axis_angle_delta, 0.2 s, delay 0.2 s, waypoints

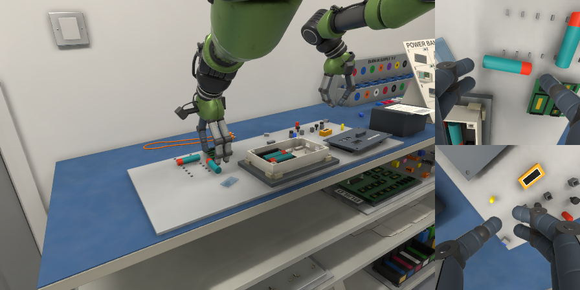R 477 -343 105, 0 0 -100, 44 90 0, 12, tips 0 -15 145, 12 14 146, -12 14 146. L 454 115 55, -1 0 -100, 100 1 -1, 73, tips 0 46 146, 12 -45 147, -12 -45 147. Base. Camera -102 370 308, 84 -41 -36, -46 -89 -7

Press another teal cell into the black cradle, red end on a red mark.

right position: 0.1 0.0 0.0; gripper: 1.2; thumb: 0.0 -0.1 0.0; index: 0.0 0.0 0.0; middle: 0.0 0.0 0.0
left position: 0.3 0.4 -0.1; rotation: 0.03 0.01 -1.00 5.1; gripper: 7.4; thumb: 0.0 0.0 0.0; index: 0.0 0.0 0.0; middle: 0.0 0.0 0.0
base: -0.1 0.0 0.0
